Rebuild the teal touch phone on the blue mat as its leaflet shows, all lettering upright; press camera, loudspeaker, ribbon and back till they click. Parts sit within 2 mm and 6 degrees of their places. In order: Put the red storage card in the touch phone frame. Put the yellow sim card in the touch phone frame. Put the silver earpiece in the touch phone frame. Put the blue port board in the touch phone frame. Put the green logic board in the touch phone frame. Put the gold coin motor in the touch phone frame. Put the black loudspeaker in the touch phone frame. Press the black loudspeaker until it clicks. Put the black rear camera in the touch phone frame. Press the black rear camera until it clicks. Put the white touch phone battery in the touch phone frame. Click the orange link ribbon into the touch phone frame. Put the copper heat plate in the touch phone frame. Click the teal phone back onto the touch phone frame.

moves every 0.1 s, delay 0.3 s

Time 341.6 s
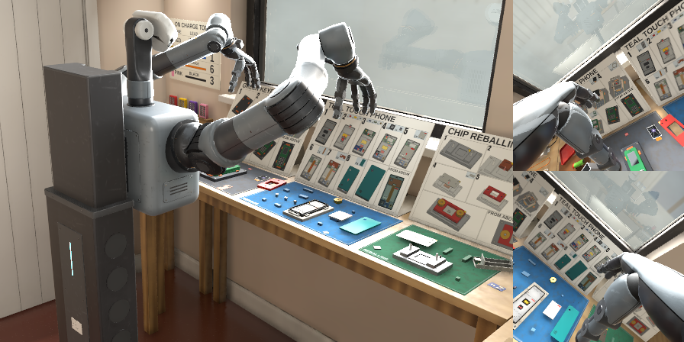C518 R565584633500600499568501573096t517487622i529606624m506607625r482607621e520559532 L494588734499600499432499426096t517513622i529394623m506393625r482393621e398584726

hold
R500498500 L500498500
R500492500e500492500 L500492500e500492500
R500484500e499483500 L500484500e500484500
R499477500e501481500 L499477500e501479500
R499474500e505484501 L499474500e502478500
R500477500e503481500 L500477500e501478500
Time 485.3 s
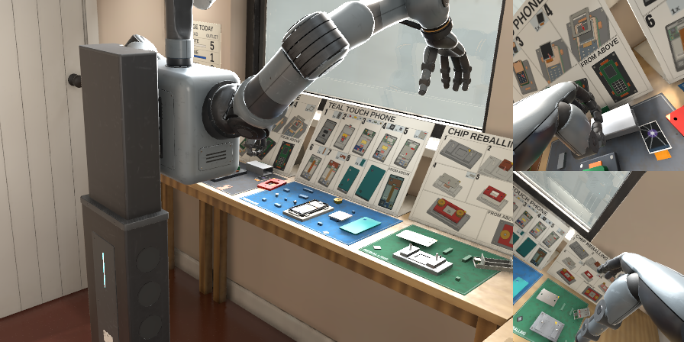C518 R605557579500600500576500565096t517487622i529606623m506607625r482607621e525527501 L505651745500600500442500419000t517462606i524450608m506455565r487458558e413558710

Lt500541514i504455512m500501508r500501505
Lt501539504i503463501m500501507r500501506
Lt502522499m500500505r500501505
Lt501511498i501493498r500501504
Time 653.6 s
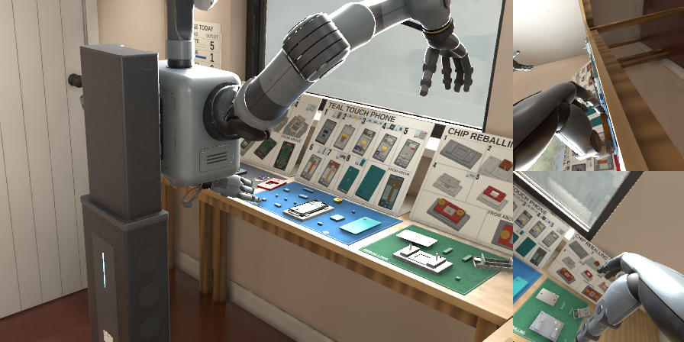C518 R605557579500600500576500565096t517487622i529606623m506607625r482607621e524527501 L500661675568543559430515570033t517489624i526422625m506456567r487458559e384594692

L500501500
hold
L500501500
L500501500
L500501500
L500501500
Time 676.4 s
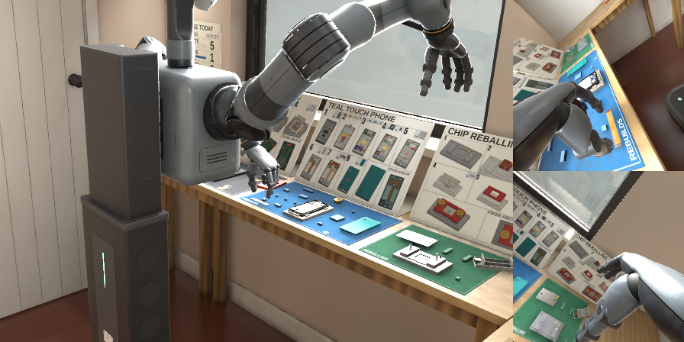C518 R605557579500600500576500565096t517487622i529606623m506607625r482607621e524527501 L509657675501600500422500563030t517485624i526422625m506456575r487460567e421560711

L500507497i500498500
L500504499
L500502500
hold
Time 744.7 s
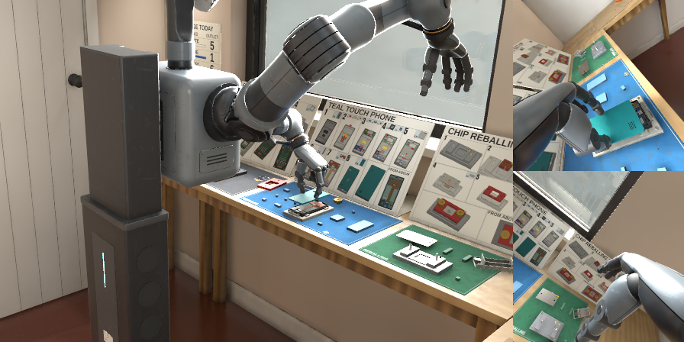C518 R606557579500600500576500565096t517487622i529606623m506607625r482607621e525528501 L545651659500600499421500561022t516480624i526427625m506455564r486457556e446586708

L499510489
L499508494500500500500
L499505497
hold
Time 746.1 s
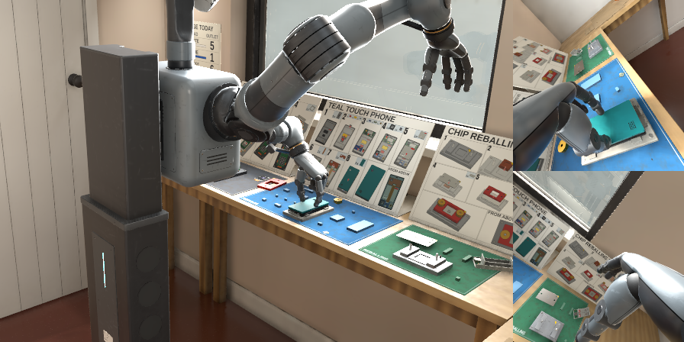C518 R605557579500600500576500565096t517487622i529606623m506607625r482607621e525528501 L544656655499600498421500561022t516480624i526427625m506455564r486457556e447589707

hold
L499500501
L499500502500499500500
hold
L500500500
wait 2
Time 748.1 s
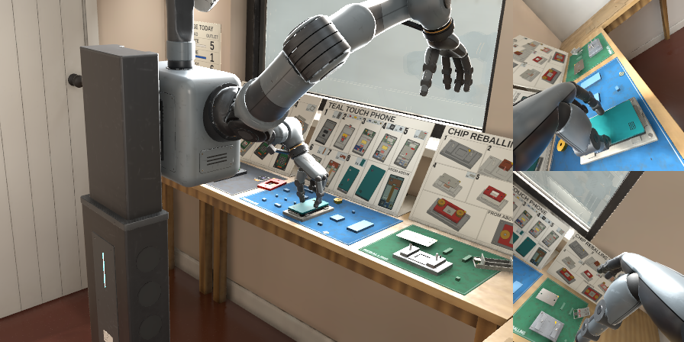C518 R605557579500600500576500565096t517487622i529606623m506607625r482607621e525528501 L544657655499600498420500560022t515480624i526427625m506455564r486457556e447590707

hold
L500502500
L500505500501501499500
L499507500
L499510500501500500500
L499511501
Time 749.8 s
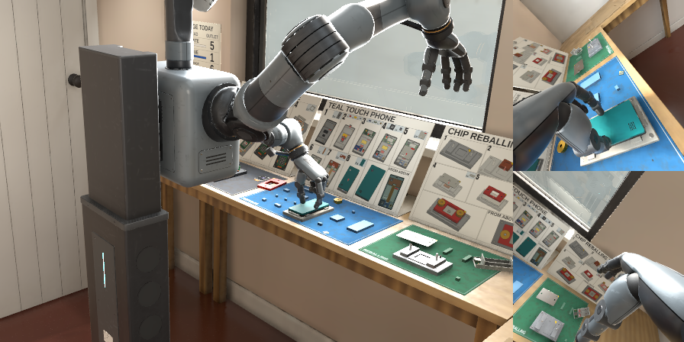C518 R605557578500600500576500565096t517487622i529606623m506607625r482607621e525528501 L545658655501600500420501561023t515481624i526428624m506455564r486457556e447591706

L499498500t501502500i500498500m500500506r500502506
L500495501
L501492503m500500503
L501490504
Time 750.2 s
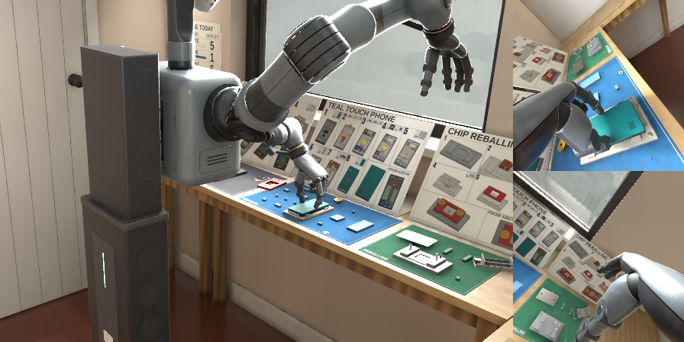C518 R606557579500600500576500565096t517487622i529606623m506607625r482607621e525528501 L544657655500600500420500561024t516481623i526426625m506456571r487459565e447590706

L501489505500500501500
L501490505
L501493505
L501495504
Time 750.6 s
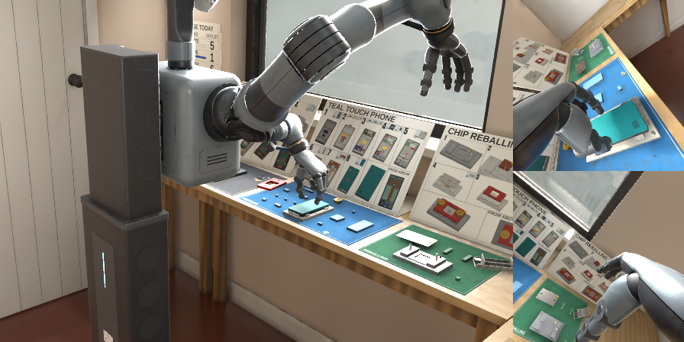C518 R606557579500600500576500565096t517487622i529606623m506607625r482607621e525528501 L545654656500600500420500561025t517482623i526425625m506456575r487460566e447589707

hold
hold
hold
L491495504t500506500i501494500
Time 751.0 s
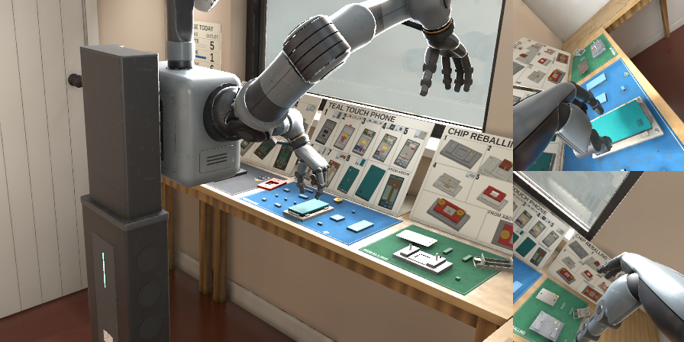C518 R605557579500600500576500565096t517487622i529606623m506607625r482607621e525528501 L545651658499600501420499561025t517482623i526425625m506456575r487460566e447587708

L481489510t500511500i501488500
L468481517t500516500i501484500
L458475522t500517500i501484500
L453473524e450469507
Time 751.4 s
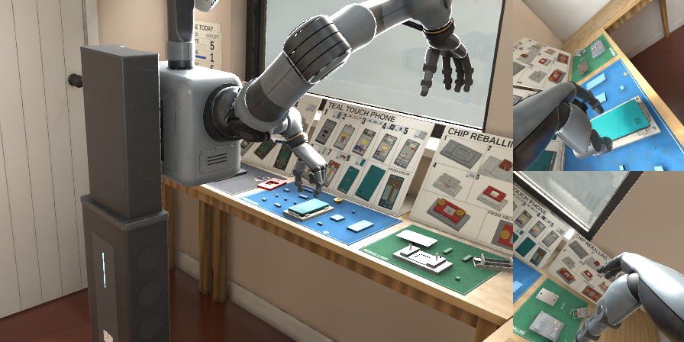C518 R606558579500600500576500565096t517487622i529606623m506607625r482607621e525528501 L543650660499600501420499561030t517485623i526422625m506456575r487460566e445586708

L451474523e448466502
Re501501500 L451474521t500501500e447463496
L451474520
L453474518
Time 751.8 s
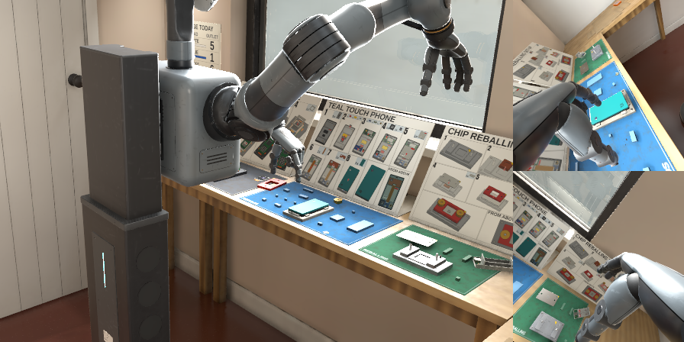C518 R605557579500600500576500565096t517487622i529606623m506607625r482607621e525528501 L524639668500600501420500560057t517504624i528404625m506456575r487460566e427576712

L456477515
L469484511
L483492506e481493490
L490495504e487509495
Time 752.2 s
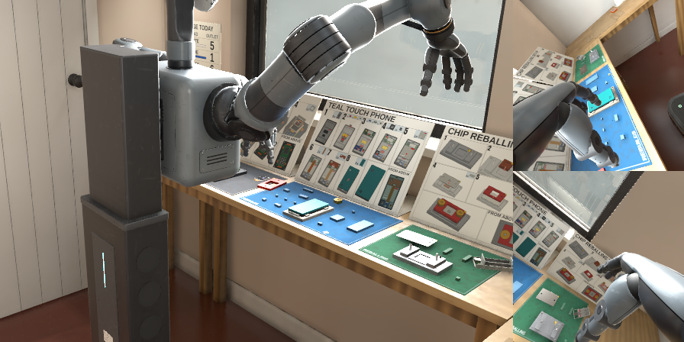C518 R605557579500600500576500565096t517487622i529606623m506607625r482607621e525528501 L504628676500600501420500560058t517504624i528404625m506456575r487460566e403560707

L493497503e492510497
hold
hold
hold
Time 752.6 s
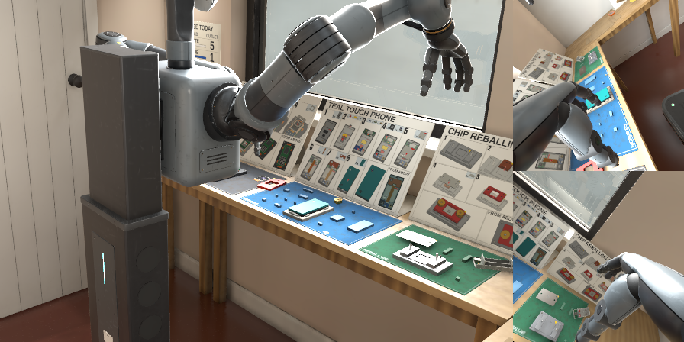C518 R606557579500600500576500565096t517487622i529606623m506607625r482607621e525528501 L496624678499600501420499561058t517504624i528404625m506456575r487460566e393555701

hold
hold
hold
hold
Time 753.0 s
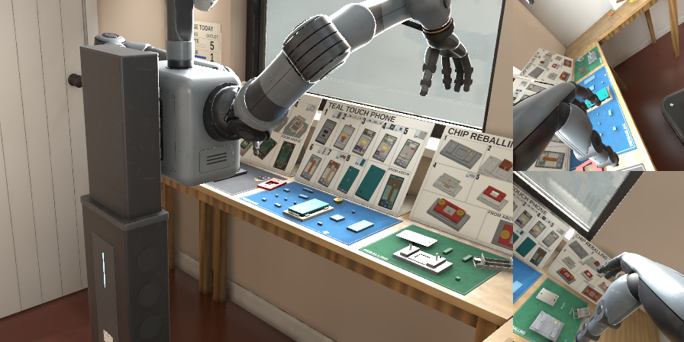C518 R605557579500600500576500565096t517487622i529606623m506607625r482607621e525528501 L496624678499600501421499561058t517504624i528404625m506456575r487460566e392556701

hold
hold
hold
hold
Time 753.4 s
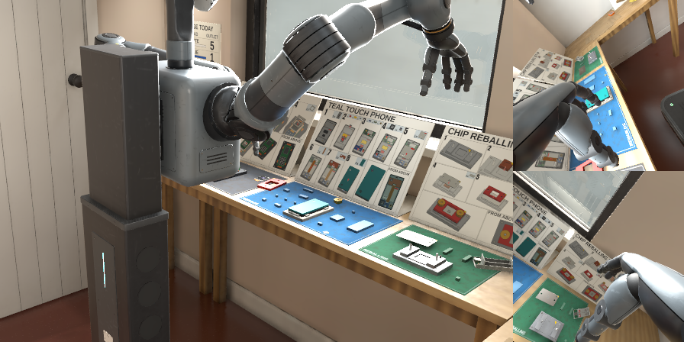C518 R605557579500600500576500565096t517487622i529606623m506607625r482607621e525528501 L495624679499600501421499561058t517504624i528404625m506456575r487460566e392556701

hold
hold
hold
hold
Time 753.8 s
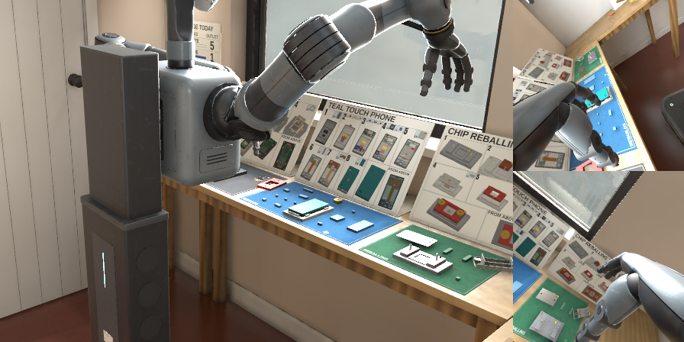C518 R605557579500600500576500565096t517487622i529606623m506607625r482607621e525528501 L496624679499600501421499561058t517504624i528404625m506456575r487460566e392556701

done
